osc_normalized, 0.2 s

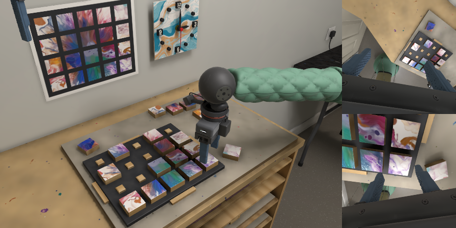R 590 -405 80, 0 0 -100, 8 -100 0, 64. L 872 -68 431, 0 0 -100, 0 -100 0, 110. Camera 334 146 611, 48 -68 -56, -81 -58 1

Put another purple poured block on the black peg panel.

[-0.106, -0.288, -0.016, -0.012, -0.003, 0.127, -0.17, -0.001, 0.000, 0.001, 0.000, 0.000, 0.000, -1.00]
